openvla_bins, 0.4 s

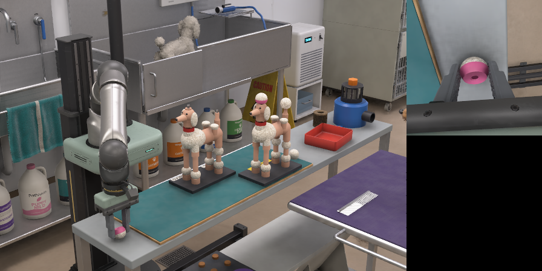R -229 257 1632, 1 93 37, -74 25 -62, 36. Base. Camera 867, -1 -93 -37

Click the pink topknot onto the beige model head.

122 128 135 128 128 128 78 128 128 128
